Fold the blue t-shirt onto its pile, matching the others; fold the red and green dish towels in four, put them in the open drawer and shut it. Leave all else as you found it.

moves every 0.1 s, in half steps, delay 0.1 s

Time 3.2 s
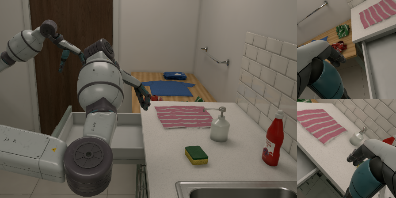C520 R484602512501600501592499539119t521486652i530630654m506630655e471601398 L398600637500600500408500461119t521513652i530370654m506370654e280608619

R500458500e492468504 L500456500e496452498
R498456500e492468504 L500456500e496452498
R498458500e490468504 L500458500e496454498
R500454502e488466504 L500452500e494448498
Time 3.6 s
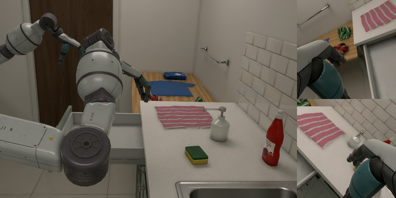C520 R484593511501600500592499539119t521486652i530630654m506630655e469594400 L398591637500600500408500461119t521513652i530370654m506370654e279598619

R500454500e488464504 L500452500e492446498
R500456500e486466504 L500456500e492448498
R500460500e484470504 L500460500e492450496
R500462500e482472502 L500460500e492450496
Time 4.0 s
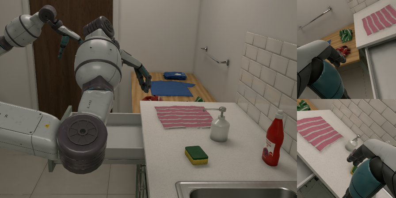C520 R484583512501600501592499539119t521486652i530630654m506630655e466586401 L398581637500600500408500461119t521513652i530370654m506370654e278587619

R500470500e480474502 L500468500e492452494
R500482500e478482500 L502480500e492462494
R500494500e482500504 Le494474496
R502506502500500502500e490514508 L502504500500500502500
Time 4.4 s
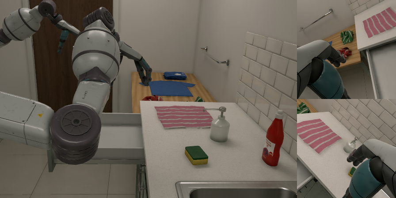C520 R484577512501600500592499539119t521486652i530630654m506630655e462581401 L398574637500600500408500461119t521513652i530370654m506370654e276576618

R502510502e496514508
Re500502504
hold
hold
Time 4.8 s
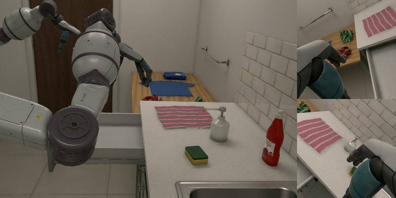C520 R485578512500600500592500539119t521486652i530630654m506630655e460583402 L398575638499600500408499461119t521513652i530370654m506370654e275575618

R501504462500496498500e503478444 L511508472500504500500
R504516424500492500500e496482398 L527520445500508500500
R506522402500492500500e486500386 L536524429500508500500
R506522402500492502500 L536520427502508498500
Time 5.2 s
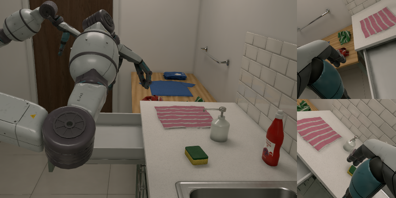C520 R485580505501600500591499542119t521486652i530630654m506630655e460581392 L401578633499600500407499463119t521514652i530370654m506370654e277576618

R506520408500492502500 L534524431500510498500
R504520412500490500500 L533528435498510500500
R504520412500490500500 L533526437498508500500
R504522410500492500500 L535526433500508500500
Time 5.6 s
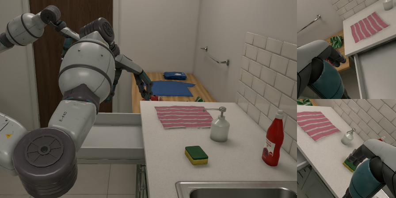C520 R486585485501600500588499548119t521486652i530630654m506630655e455584370 L408583617499600500405499470119t521514652i530370654m506370654e282580618

R504522408500492502500 L535524431500510500500
R506522408500492502500e450490399 L534524429500510500500
R506522410500492500500e444496405 L533526431500508498500
R504522410500492500500e440496409 L533526433500508498500
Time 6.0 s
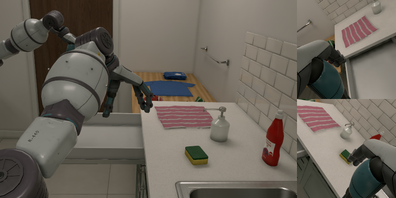C520 R487590465501600500585499553119t521486652i530630654m506630655e445584349 L415589603499600500403499476119t521514652i530370654m506370654e291587618

R502524410500492502500 L533528435500510500500
R506522408500492500500 L535526433498510500500
R506522408500492500500 L535526433498508500500
R504520416500492500500 L533524437500508500500
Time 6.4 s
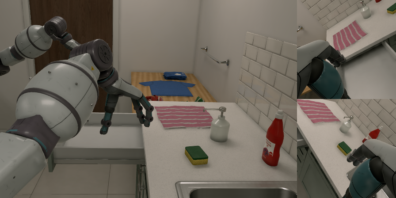C520 R488595446501600500581499559119t521486652i530630654m506630655e431581329 L423594589500600500402500482119t521514652i530370654m506370654e301594616

R503512448 L519514462
R502504482 L506504486500502500500
L500500502
hold
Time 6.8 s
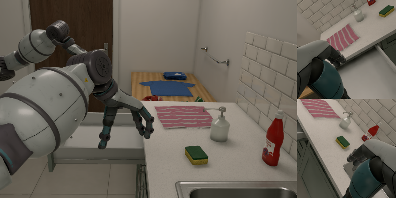C520 R488598434501600500579499562119t521486652i530630654m506630655e422575318 L427597579500600500401500486119t521514652i530370654m506370654e308598614

hold
hold
R500500496
L500498500
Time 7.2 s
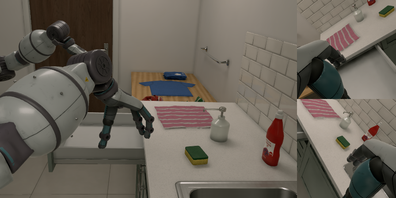C520 R488598435501600500579499562119t521486652i530630654m506630655e422576318 L427598580500600500401500486119t521514652i530370654m506370654e308598614

hold
R500498500
hold
hold
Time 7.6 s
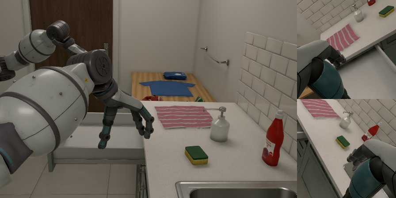C520 R488598435501600500579499562119t521486652i530630654m506630655e422575318 L427598580500600500401500486119t521514652i530370654m506370654e308598614

Le510520492
Le524546477
Le533560467
Le537562463
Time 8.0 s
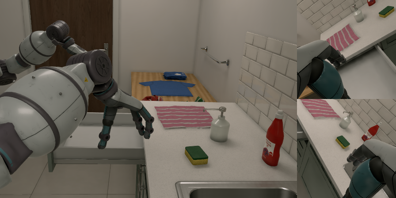C520 R488598434501600500579499562119t521486652i530630654m506630655e422575318 L427597580500600500401500486119t521514652i530370654m506370654e310603612

Le541562461
Le543560459
Le545556455
Le547554453
